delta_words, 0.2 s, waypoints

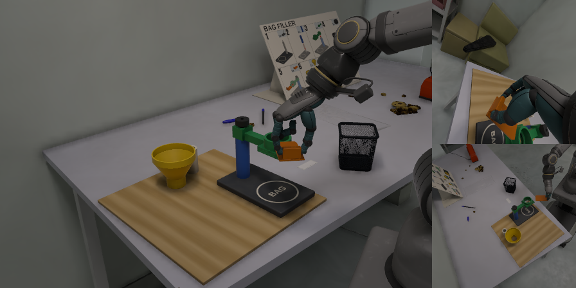R 122 338 685, -1 100 3, -100 0 -2, 17, tips 13 18 104, 13 59 105, 5 38 52. Base. Camera 532, -2 43 90, 100 5 0

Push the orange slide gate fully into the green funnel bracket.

R right 23 up 9 away 13 ccw 13 close 15t501516496i502484495m500500501 B500500500
